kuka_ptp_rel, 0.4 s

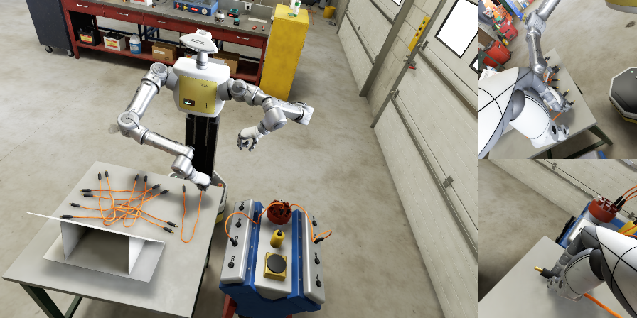R joints 73 22 -78 89 97 -51 -22, 543 141 46, -17 -3 -99, -12 99 -1, 0, tips 17 38 134, 18 59 135, 7 48 68, -11 47 60. L joints 50 82 -20 114 127 -88 -38, 500 330 343, -3 3 -100, -1 100 3, 15, tips 15 -29 134, 16 -73 135, 7 -46 80, -11 -44 71. Torso joints 772. Base. Camera 1555 304 1200, -75 0 -66, -12 98 14

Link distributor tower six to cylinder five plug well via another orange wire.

R: PTP_REL {A1 0.18, A2 0.07, A3 0.16, A4 0.22, A5 0.02, A6 -0.15, A7 0.26}
L: GRIP(14.9)
